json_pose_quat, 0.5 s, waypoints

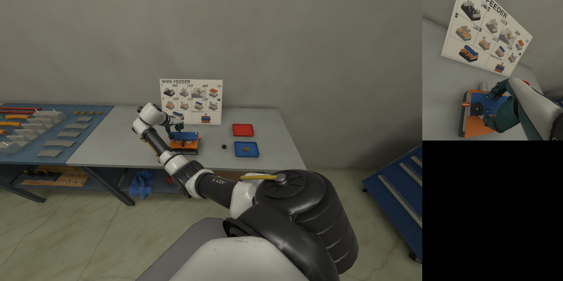R 601 -291 135, -1 0 -100, 31 -95 0, 38, tips 15 20 124, 24 73 125, 6 73 125, -10 40 66, -22 39 59. Base. Head -43 47. Camera 53 -56 675, 50 -46 -73, -68 -74 0
{"arm": {"position": [0.601, -0.291, 0.135], "rotation": [0.001, -0.988, -0.155, 0.003], "gripper": 0.038, "thumb": [0.015, 0.020, 0.124], "index": [0.024, 0.073, 0.125], "middle": [0.006, 0.073, 0.125], "ring": [-0.010, 0.040, 0.066], "little": [-0.022, 0.039, 0.059]}, "base": [0.000, 0.000, 0.000], "head": [-0.744, 0.820]}

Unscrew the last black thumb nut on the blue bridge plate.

{"arm": {"position": [0.618, -0.272, 0.134], "rotation": [0.002, -0.991, -0.136, -0.001], "thumb": [0.015, 0.021, 0.124], "index": [0.024, 0.074, 0.125], "little": [-0.021, 0.039, 0.060]}}
